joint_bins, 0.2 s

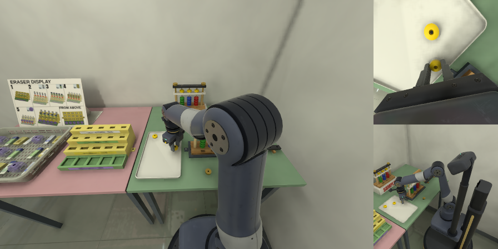R joints -27 26 85 0 69 -26, 447 198 27, 0 0 -100, 79 -61 0, 28. Torso joints 304. Base. Camera 26 151 539, 76 -3 -65, -3 -100 0

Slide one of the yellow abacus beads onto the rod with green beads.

129 117 126 128 141 132 56 128 128 128 128
